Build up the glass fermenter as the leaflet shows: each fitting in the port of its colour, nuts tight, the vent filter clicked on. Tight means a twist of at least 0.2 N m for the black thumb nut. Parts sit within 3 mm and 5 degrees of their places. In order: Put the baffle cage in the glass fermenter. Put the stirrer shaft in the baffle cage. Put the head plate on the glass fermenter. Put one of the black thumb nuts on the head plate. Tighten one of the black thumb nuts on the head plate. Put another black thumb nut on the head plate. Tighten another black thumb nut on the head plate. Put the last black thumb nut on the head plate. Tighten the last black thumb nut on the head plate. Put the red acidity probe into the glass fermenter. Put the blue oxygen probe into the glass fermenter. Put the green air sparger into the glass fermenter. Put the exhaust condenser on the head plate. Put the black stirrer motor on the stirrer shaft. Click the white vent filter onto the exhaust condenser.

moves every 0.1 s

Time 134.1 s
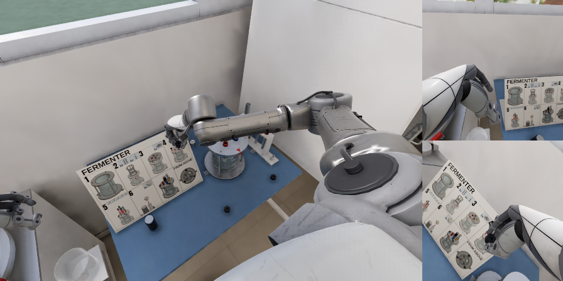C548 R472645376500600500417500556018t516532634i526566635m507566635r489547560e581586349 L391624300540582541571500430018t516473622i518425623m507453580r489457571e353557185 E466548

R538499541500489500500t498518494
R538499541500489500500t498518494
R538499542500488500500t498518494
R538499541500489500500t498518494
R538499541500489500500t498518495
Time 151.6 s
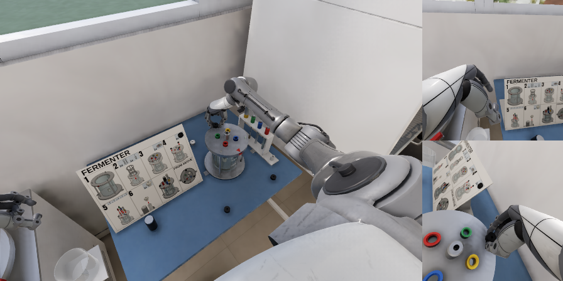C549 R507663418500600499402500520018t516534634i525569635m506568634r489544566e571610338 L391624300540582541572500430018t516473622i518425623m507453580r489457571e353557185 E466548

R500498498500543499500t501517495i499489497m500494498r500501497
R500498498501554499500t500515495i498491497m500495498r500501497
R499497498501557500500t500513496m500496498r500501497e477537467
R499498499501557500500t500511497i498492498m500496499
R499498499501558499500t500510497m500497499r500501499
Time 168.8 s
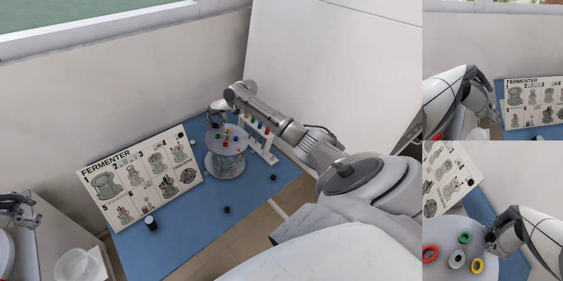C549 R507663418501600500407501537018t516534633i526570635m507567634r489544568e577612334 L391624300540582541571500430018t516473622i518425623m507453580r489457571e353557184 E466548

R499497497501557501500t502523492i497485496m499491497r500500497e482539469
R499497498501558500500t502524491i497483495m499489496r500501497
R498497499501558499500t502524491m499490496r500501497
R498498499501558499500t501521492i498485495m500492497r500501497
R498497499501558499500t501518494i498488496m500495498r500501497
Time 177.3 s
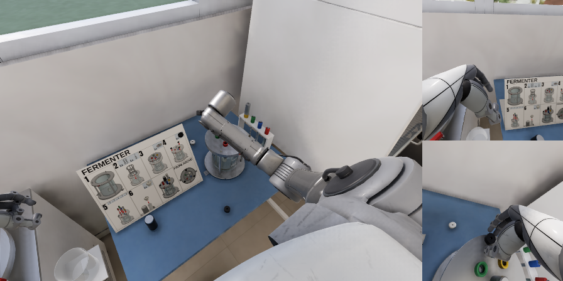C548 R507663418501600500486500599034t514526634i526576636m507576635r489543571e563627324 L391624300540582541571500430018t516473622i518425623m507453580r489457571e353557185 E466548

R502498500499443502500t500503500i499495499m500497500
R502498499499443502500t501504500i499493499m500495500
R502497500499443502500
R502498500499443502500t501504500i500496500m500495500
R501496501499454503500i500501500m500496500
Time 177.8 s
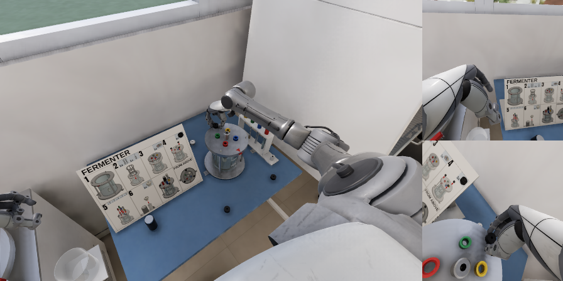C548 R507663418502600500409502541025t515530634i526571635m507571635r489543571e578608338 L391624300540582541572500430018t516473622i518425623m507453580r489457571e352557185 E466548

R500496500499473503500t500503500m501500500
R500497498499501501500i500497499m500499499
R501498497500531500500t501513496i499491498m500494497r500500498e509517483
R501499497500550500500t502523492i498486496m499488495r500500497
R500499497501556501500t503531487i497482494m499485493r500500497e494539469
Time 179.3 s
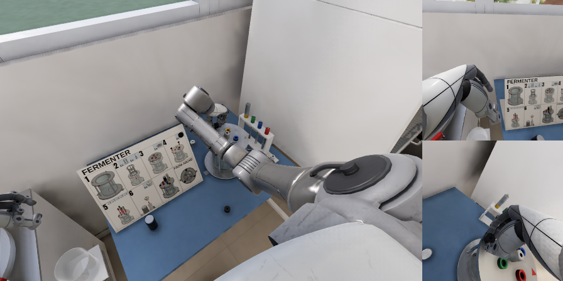C548 R507663418499600500579501561019t516532634i526568635m506566634r489545561e532624329 L391624300540582541572500430018t516473622i518425623m507453580r489457571e353557186 E466548

R500499500500498499500t500500499i500501500m500499500
R502499500500470500500t500499500m500499499
R503499499500451500500i500501500m500499499
R502499499501444500500t500499500i500502500m500500499e560512489
R501499499500442501500t499496500i500505500m500505500
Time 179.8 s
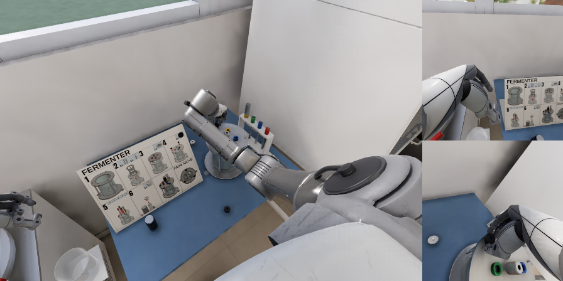C548 R507663418501600500546500589023t515530634i526570635m506568634r489545563e546628325 L391624300540582541571500430018t516473622i518425623m507453580r489457571e353557185 E466548

R501499499500442501500t499495500i500505500m500508500r500499504
R501499500500443502500m501509500r500499506
R502499500500443502500m501504501r500499506
R502498500499443502500t501504500i500496500m501497501r500500505
R502498500499443502500m500493501
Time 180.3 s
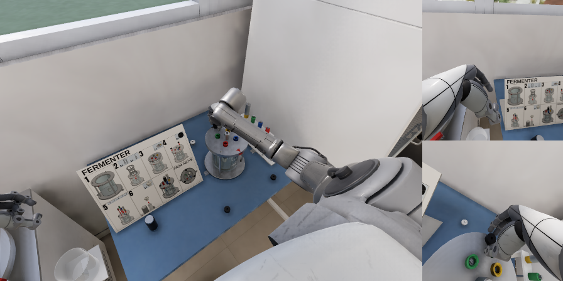C548 R507663418502600500457501590034t514526634i526575635m507577635r489544569e574620328 L391624300540582541571500430018t516473622i518425623m507453580r489457571e353557185 E466548

R502498500499443502500m500495500
R502498500499443502500t501503500i500496500m500495500
R501496501499454503500t500503501i500501501m500499500
R500496500499473503500i500501500
R500496499499490502500t500501499i499498499m500498499
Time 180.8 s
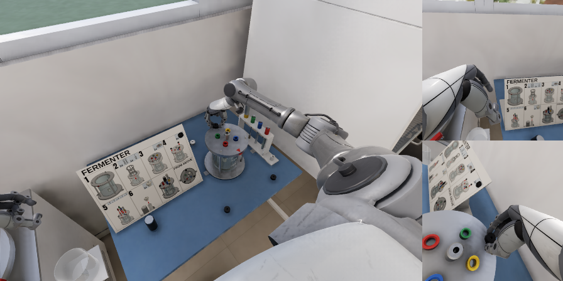C549 R507663418501600500402500520023t515531635i526572636m507570636r489544572e577603341 L391624300540582541572500430018t516473622i518425623m507453580r489457571e353557185 E466548

Rt501513496i499490498m499491497r500500498
Rt502518494i499488497m499489496r500500497
Rt501515496i499490498r500500497
Rt501518494i498490497m500490496r500500497
R501499498500512499500t501520494i498489497m500489496r500500497
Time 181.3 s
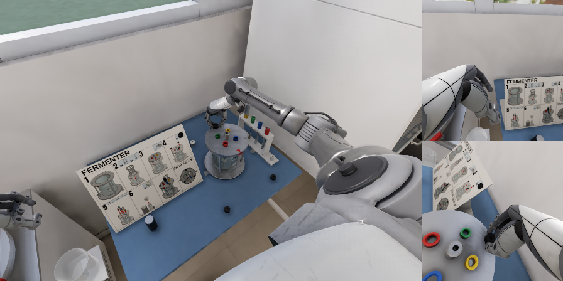C549 R507663418500600500402500518019t516533634i526569635m506567635r489544568e577603342 L391624300540582541572500430018t516473622i518425623m507453580r489457571e353557185 E466548

R502500498500534499500t501519494i498490497m500490496r500500497
R501499498500550500500t501518495r500500497e510530473
R500499497501556501500t501516495m500492497r500501497
R499499497501558500500t501514496i498491498m500493498r500501497
R499499498501558500500t500511497i498492498m500495498r500501497
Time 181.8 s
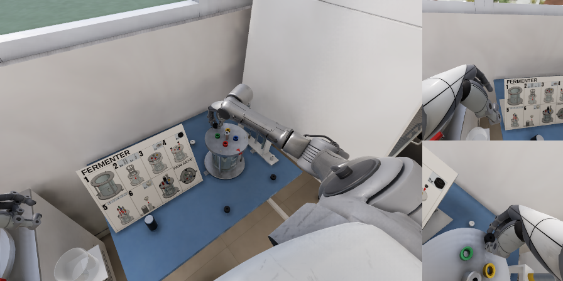C549 R507663418500600499435501576018t516534634i526569636m507567635r489544564e577616330 L391624300540582541571500430018t516473622i518425623m507453580r489457571e352557185 E466548

R499500499501558499500t500509497i498494498r500501497
R500500499501559499500t500507498i499496498m500495498
R498499499501558499500t500506499m500499500r500501499
R498500499500558498500t500509498i499495499m500499500
R498499499500558498500t501513496i499494498m500497499
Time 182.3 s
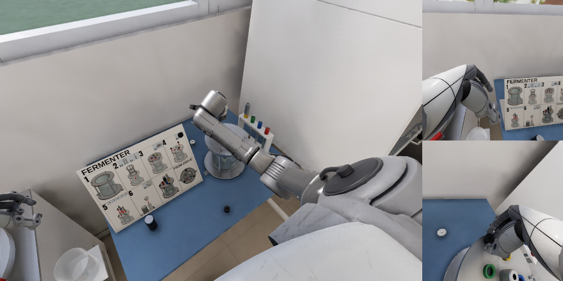C548 R507663419498600499540501591020t515531634i526568635m507566635r489546561e550628325 L391624300540582541572500430018t516473622i518425623m507453580r489457571e352557186 E466548

R498499499500558498500t501514496i499495499m500498499e433483516
R498499499500546497500t500507498i499498499m500498499
R499499500500527498500t500499500i500501500m500499500
R501499500500499499500m500499500
R502499499500470499500t500498500i500501500
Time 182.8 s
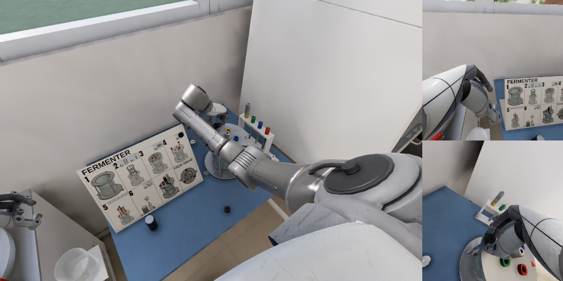C549 R507663418499600500585501553022t515530634i526568635m507568636r489546561e532623329 L392624300540582541572500430018t516473622i518425623m507453580r489457571e353557185 E466548

R502499498500450500500t500498500i500501500m500500499
R502499499500443500500i500502500e561511490
R501499499500443501500t499495500i500505500m500505499
R501499500500443501500t499496500i500507500m500508500r500498505
R501499500500442502500t501505500i500497500m500501500r500497511e559484505
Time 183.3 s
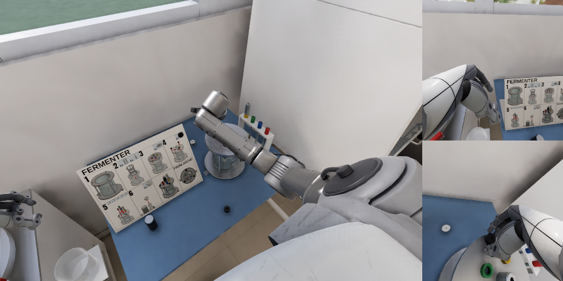C548 R507663418502600499507501600031t514526634i526574635m507572635r489546561e560627325 L391624300540582541571500430018t516473622i518425623m507453580r489457571e353557185 E466548

R501498500500442502500t502510500i500491500m500501500
R502498499500443502500t502512500i500489500m500501500
R502498500500443502500t500504499i499500500m500498500
R502498501499443502500t501517494i498495497m499491497r500501498
R503498502498444502500t503530487i497487494m499483494r500500497
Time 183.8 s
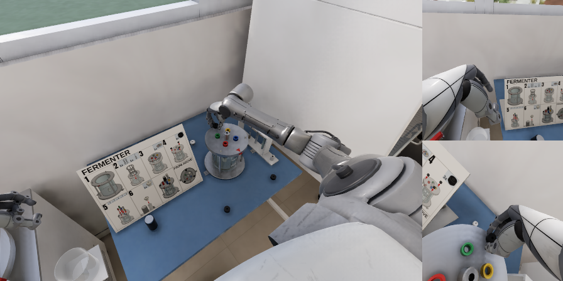C548 R507663418503600500419502558020t516534634i526569635m507571635r489543571e580609336 L391624300540582541571500430018t516473622i518425623m507453580r489457571e352557186 E466548

R502496502499454503500t504536483i497482493m499482493r500500497
R500495501499474503500t503534484i497481493m500484493r500500497
R500496500500502501500t503534484i497480493m500484493r500500497
R500497500500531500500t503534484r500500497e509515485
R500496499500550500500t503534484r500500497
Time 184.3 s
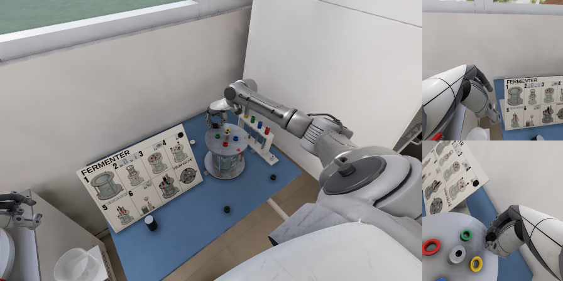C549 R507663418501600500407501537017t516536633i526569635m506569634r489543566e581604339 L391624300540582541571500430018t516473622i518425623m507453580r489457571e353557185 E466548

R500496499500556501500t502531486i497482494m500485494r500501497
R499497500501558501500t501525490i497485495m500487495r500501497e478542473
R499497500502558500500t502529487i497484494m499486494r500501497
R500497500501558499500t503534485i497483494m498484493
R500497500501558499500t503536483i496482493m499483492r500501498
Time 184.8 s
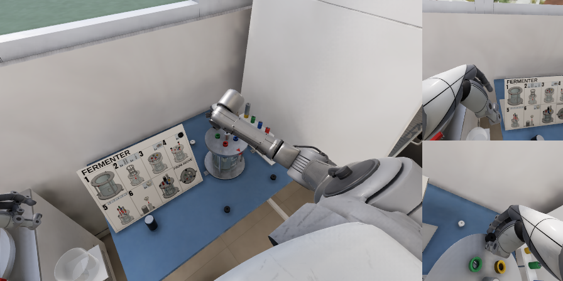C548 R507663418499600499480501598017t516535633i527568635m506568634r489545561e570623327 L391624300540582541572500430018t516473622i518425623m507453580r489457571e353557185 E466548

R500498501501558499500t504538482i496480492m500482492r500502499
R500498501500558498500t504538482m500483493
R499498501500559498500t504539482m499485493e430494512
R498499501500559498500t504540481m499487494
R499499500500547498500t504540482
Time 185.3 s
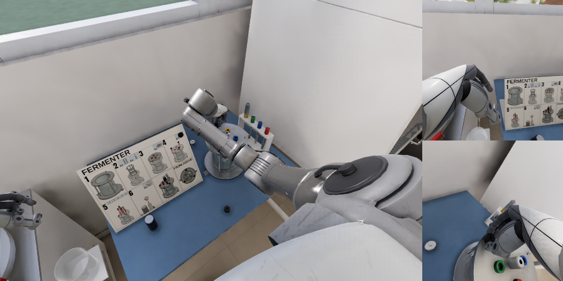C548 R507663418498600500573501568016t516533634i527567635m507564634r489547560e539625328 L391624300540582541572500430018t516473622i518425623m507453580r489457571e353557186 E466548

R498498501500527498500t505540481i496482493m499486493
R500499501499511498500t502521493i498491497m499491496
Rt500499500i500499500m500497499
Rt500499500i500501500m500498499
Rt500499500m500499499
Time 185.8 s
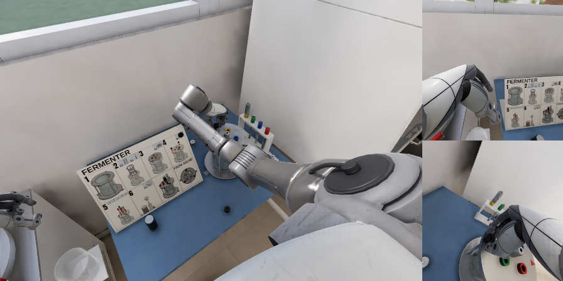C548 R507663418500600501587500549020t515531634i527568635m507567635r489547560e531622330 L391624300540582541571500430018t516473622i518425623m507453580r489457571e353557185 E466548

Ri500502500
Rt500500499m500500499
Rt499496499i500505500m500504499
Rt499495499i499505500m500506500r500498505
Rt499496500m500507501r500497507
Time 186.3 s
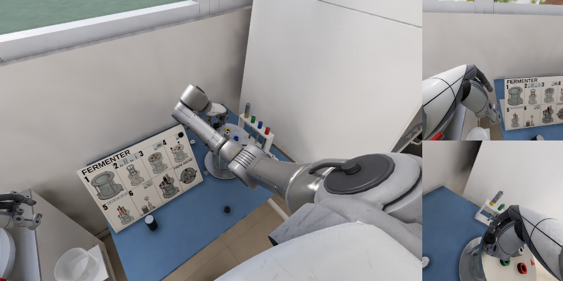C548 R507663418500600500587500548028t515527634i527573635m507571634r489546561e531622330 L391624300540582541571500430018t516473622i518425623m507453580r489457571e353557185 E466548

Rt500500501i499501501m500503502r500497507
Rr500499506
Rr500500504
Rt500501500
hold
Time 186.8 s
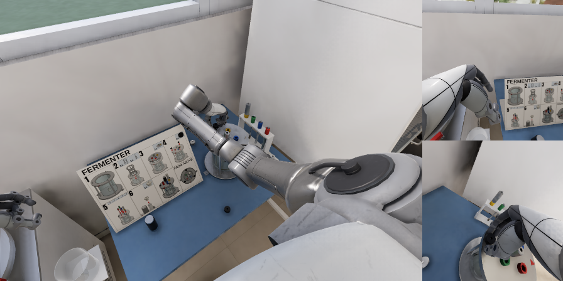C548 R507663418500600500587500548030t515527634i526574636m507574636r489544571e531622330 L391624300540582541571500430018t516473622i518425623m507453580r489457571e353557185 E466548

Rr500500501
R501499499500495501500t500498500i500502500m500502500
R501499499500486501500
R502499499500478500500t501504500i500495500m500496500
R503499499500473500500t501509500i500490500m500491500e530508495
